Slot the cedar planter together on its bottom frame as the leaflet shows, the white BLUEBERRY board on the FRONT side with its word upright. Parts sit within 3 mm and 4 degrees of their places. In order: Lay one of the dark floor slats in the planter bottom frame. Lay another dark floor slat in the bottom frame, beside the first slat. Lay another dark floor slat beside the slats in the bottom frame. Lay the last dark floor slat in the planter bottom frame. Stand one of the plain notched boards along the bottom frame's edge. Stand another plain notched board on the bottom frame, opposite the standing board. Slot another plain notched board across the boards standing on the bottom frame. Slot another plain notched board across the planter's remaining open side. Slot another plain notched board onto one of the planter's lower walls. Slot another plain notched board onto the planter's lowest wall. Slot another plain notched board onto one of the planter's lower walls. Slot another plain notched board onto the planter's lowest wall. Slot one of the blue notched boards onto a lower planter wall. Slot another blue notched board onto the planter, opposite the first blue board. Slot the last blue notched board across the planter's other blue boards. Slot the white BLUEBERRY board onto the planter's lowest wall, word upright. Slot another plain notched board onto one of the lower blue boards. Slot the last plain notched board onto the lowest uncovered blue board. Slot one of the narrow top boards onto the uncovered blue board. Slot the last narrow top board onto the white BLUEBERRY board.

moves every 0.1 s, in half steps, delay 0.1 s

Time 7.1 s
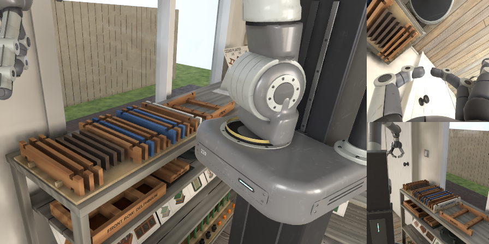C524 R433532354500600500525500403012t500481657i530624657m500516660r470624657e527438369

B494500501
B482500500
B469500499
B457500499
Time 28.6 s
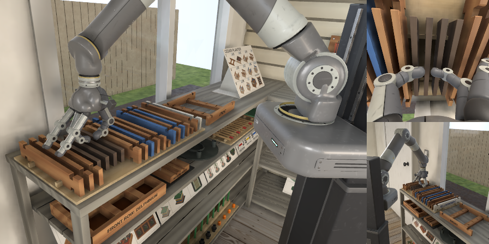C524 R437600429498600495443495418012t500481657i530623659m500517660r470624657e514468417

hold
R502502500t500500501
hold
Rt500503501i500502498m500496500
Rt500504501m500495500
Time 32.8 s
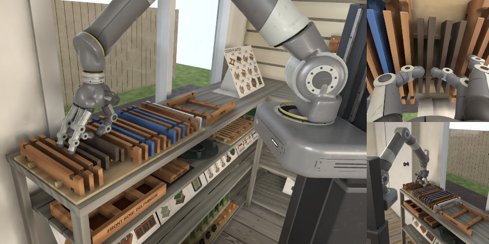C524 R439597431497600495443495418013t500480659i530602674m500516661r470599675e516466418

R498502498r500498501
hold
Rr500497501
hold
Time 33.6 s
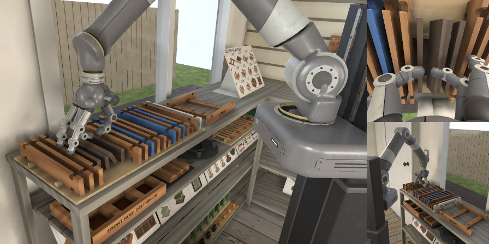C524 R438597431497600495443494418013t500480658i530601674m500516660r470597675e516466418

R492482490
R484486479502500498500i500504498r500505498
R479498472i500513491r500517491
R482512476t500501500i500515490r500520488
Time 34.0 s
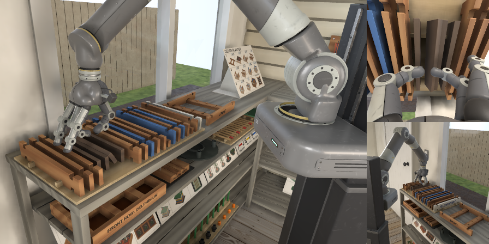C524 R436595429498600496443496418013t500480658i530602673m500516660r470597675e516466416

R489518486i500514490r500519487
R497520493i500512491r500513490
R500520498i500508493r500509493
R502514502i500505495r500505496
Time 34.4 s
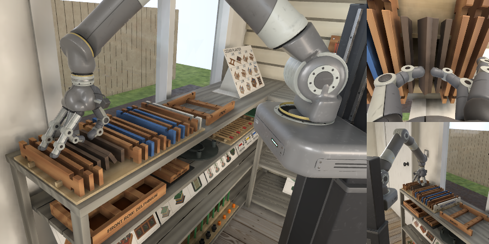C524 R434598425498600497443496418012t500481658i530619662m500516660r470619662e513469414

R503510505
R505506507i500502499r500501499
R506502509
R506498509
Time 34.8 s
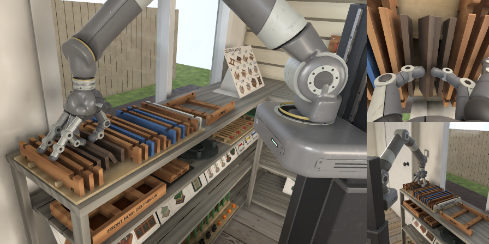C524 R434601426498600497443496418012t500481658i530624657m500516660r470624657e512470415

R506498509
R506500509m500499499r500502498
R508500512
R508496512m500497499
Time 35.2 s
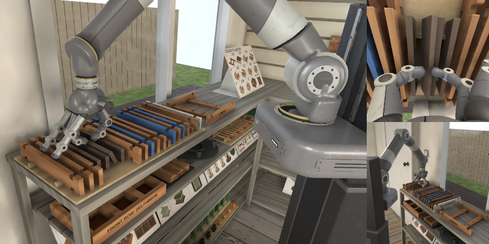C524 R435600427498600497443496418014t500481658i530625657m500519661r470623659e513469416

R508490510
R508476502m500497500
R509460494502500498500m500498500
R517452485505498497500m500500501
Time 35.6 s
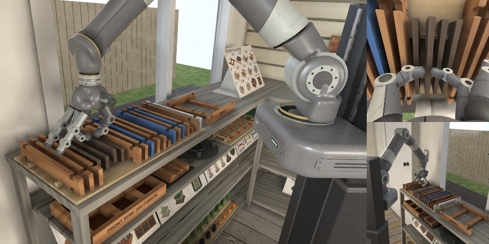C524 R437597429498600497443496418012t500481658i530625657m500516660r470623659e515467416

R526456481
R524466482503500496500m500501500e523476476
R517476487
R508490491502500498500
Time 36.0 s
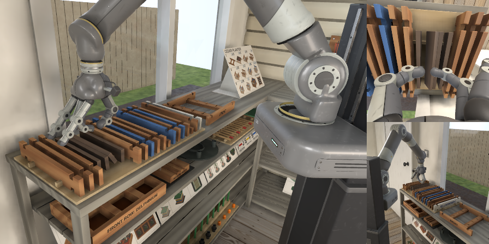C524 R442588426499600499443499418012t500481659i530625657m500516660r470623659e521461412

Rt500500499
R500500502r500503497
hold
hold
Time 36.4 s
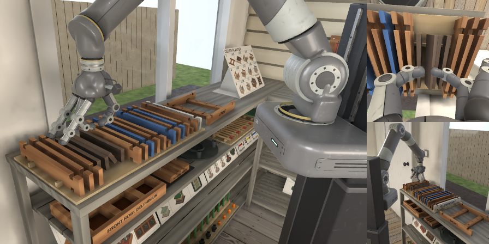C524 R443586425500600500443500418012t500481658i530625657m500516660r470623659e522460411

hold
R486512499498500500500
R473526501498500502500
R467536502497500504500
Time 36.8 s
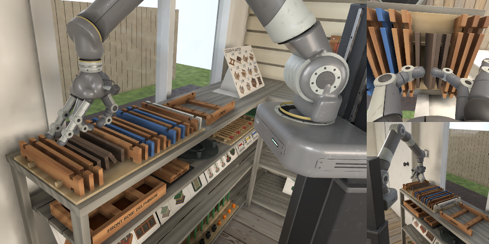C524 R441588424500600499443499418012t500481658i530625657m500516660r470622659e521461411

R467536502495500503500
R475532501
R485530501
R494526501500500502500
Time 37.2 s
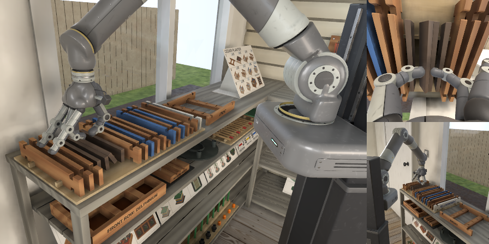C524 R434596425499600497443497418012t500481658i530625657m500516660r470622659e514467413

R498522500
R500516502
R504510503
R505506505
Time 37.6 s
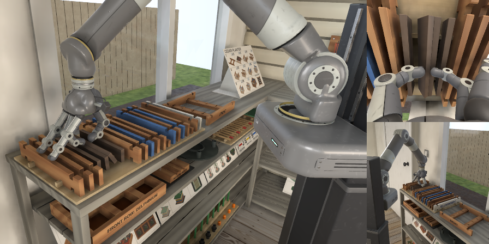C524 R434600425498600497443497418012t500481658i530625657m500516660r470622659e512470414

R505502507
R505498507r500502498
R505496507r500503497
R505496507r500504496
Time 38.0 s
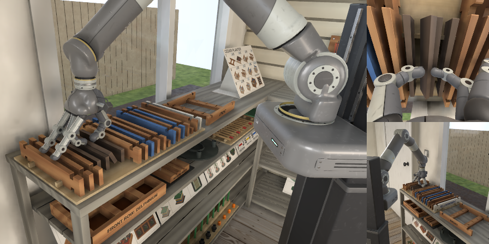C524 R435600426498600497443496418013t500481658i530625657m500517660r470622659e512470414

R505496507r500504496
R505496507m500499500
R505496507
R505496507
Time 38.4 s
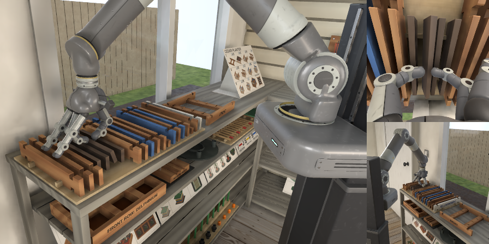C524 R436599428498600497443496418013t500481658i530625657m500517660r470622659e513469415

R505496507m500498500
R505496507
R505496505
hold
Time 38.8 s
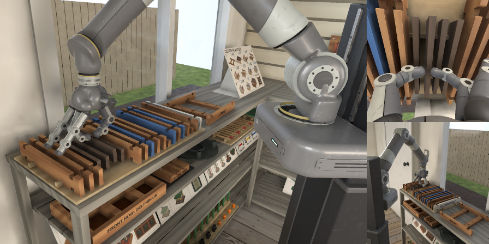C524 R437598429498600497443496418011t500481658i530625657m500516660r470622659e514468416

hold
Rm500501500
hold
Rt500504500m500496500r500503497
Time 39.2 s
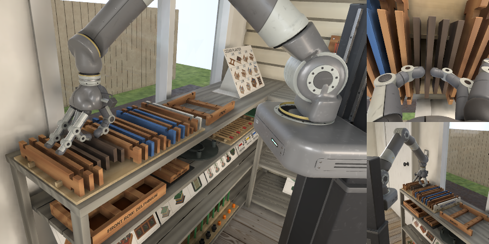C524 R437598429498600497443497418011t500481658i530625657m500516660r470622659e514468416

Rt500505500
Rm500495500
R500500502t500504500m500502500r500503497
Rt500501499m500497498r500503498
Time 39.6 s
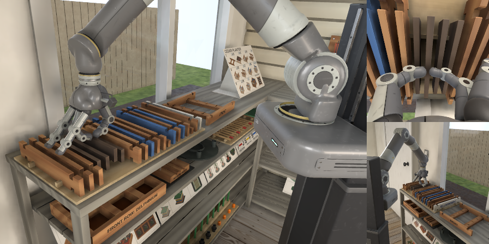C524 R437598429498600497443497418006t500484658i530625657m500514660r470621660e514468416

Rt500502498i500496503m500493496r500499500
Rt500502498i500492506m500491496r500495504
Rt500504497i500493506m500490495r500492506
Rt500505497i500492506r500492506
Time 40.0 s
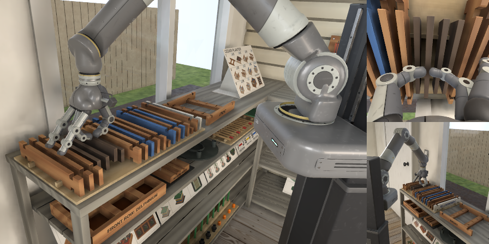C524 R437598430498600497443497418006t500484658i530619662m500513660r470619662e514468416

Rt500506497i500492506r500492506
Ri500492506r500492505
R500496500i500492505r500492505
R500478500i500492505r500492505
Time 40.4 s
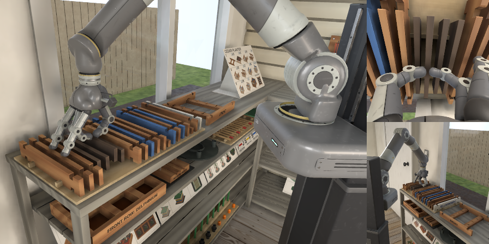C524 R437598430498600497443497418006t500484658i530611668m500513660r470609669e514468416

R500458500i500493504r500492505
R502442500i500493504r500492505
R503436505
R512440523i500495502r500497501
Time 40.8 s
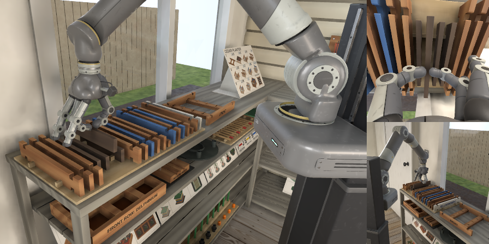C524 R437588430498600497443496418005t500484658i530602673m500513660r470600675e518464415

R524448545500502500500
R538460568498508500500t500506496i500497501
R545470586498514502500i500496501r500497501
R548480591496520501500
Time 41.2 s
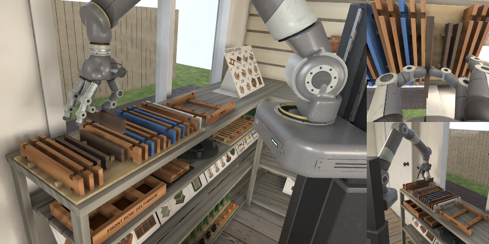C524 R444578441497600497440496420005t500484658i530597675m500513660r470598675e525458418

R548486591495528503500
R548490589495532503500
R548492587495534505500
R548494589495534505500
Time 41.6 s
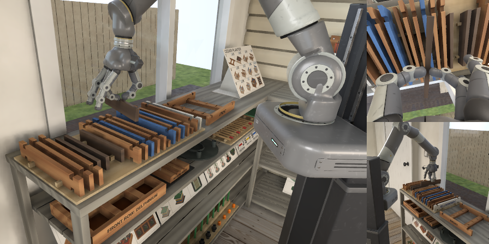C524 R454575461493600494424491435005t500484658i530594676m500513660r470595676e533454426

R548496589497534506500
R548496589497534506500
R548498587497534506500
R550500589499534506500
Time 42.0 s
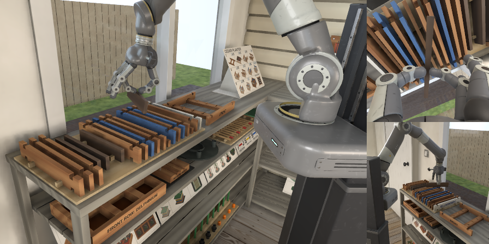C524 R465574481487599493411485458005t500484658i530594676m500513660r470595676e538452432

R550500589499534506500e512502523
R548500587498534508500
R546502586498532508500
R548504587501532506500
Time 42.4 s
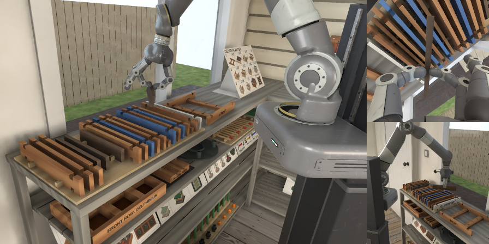C524 R476574501480598496404480483005t500484658i530594676m500513660r470595676e541452438

R548504587501534506500
R548502587500534508500
R548504587500534508500
R548506587503534507500
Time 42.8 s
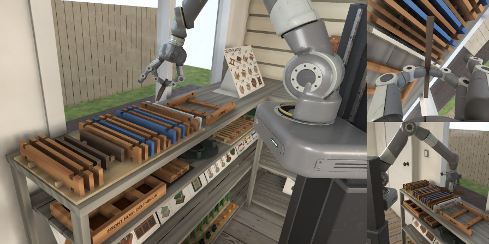C524 R487575521475597502404475508005t500484658i530594676m500513660r470595676e544454445

R548506587503534507500
R549506585503534507500
R548508587503534507500
R546510586503530507500
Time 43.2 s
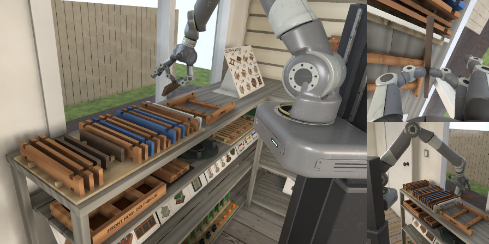C524 R497577540472595510411470533005t500484658i530594676m500513660r470595676e545457453

R545510586505524505500
R544512578504516503500
R538514566502508502500
R527516550
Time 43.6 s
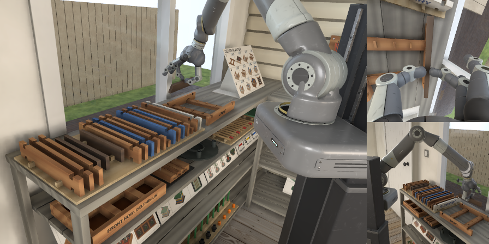C524 R507579558471594516418467546005t500484658i530594676m500513660r470595676e546463463

R518516534
R509518516
R503520505
R500514500
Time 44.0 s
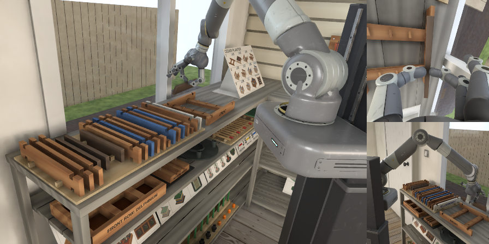C524 R511584565471594516418466547005t500484658i530594676m500513660r470595676e547468469

hold
hold
hold
hold
R500518498500502500500e490506500
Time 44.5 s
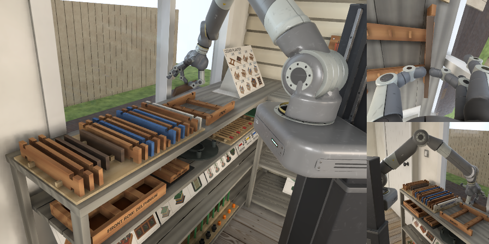C524 R511585565471594517418466547005t500484658i530594676m500513660r470595676e547469470

R501536496500504500500
R501544494m500491497
R501542496502502500500
R496532501
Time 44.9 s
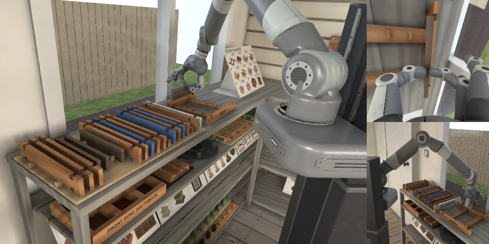C524 R511591564471594517419466548005t500484658i530594676m500513660r470595676e546471471

R491524504
R489518506
R489512506
hold
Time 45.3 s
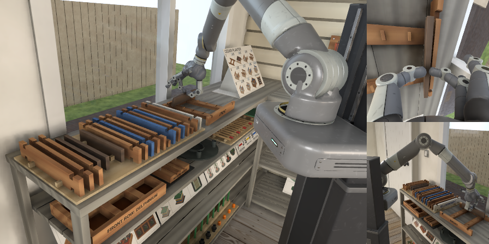C524 R509597565471594518419466548005t500484658i530594676m500513661r470595676e544475474

R498502500
Rm500491494
hold
Rt500504497m500493496
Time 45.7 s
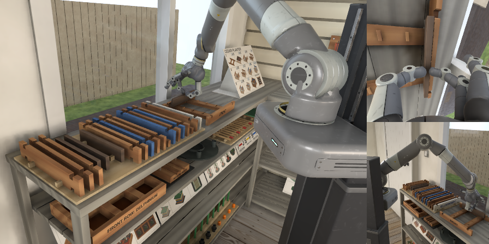C524 R508598566471594518419466548005t500484658i530594676m500513661r470595676e544476474

Rt500502499m500497499
R500500500t500499500m500501500
Rt500498500m500502500
Rt500496500m500504500
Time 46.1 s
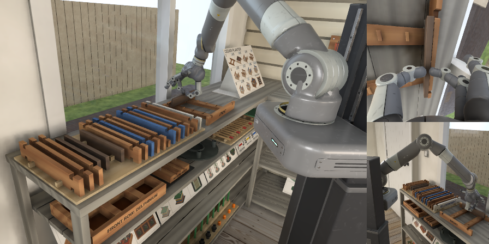C524 R508598566471594518419466548005t500484658i530594676m500513661r470595676e544476474

Rt500495500m500505500
Rt500489501i500513493m500511500r500515492
Rt500491500i500522488m500509499r500517491
Rr500520488
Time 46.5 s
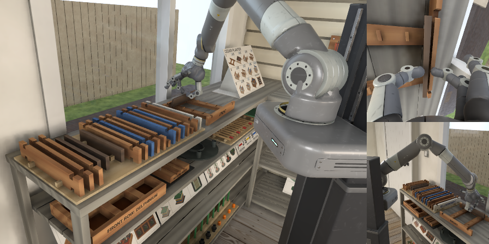C524 R508598566471594518419466548016t500479658i530596675m500519661r470597675e544476474

Ri500513491r500516489
Ri500511492r500513490
Ri500509493
Rr500504496
